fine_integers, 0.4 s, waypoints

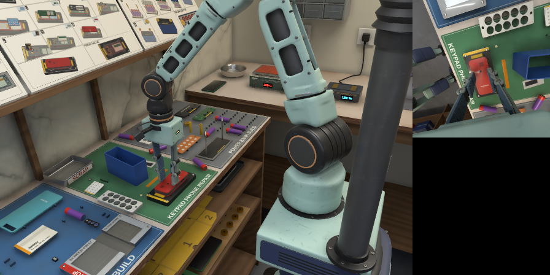R 432 13 55, 0 0 -100, 100 1 0, 34. Base. Camera -89 671 623, 45 -76 -47, -87 -49 -4
43213,1286,5531,-22149,-22260,8,3418,0,0,0

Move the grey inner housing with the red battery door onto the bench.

43141,1257,4065,-22145,-22260,9,3423,-6,11,0
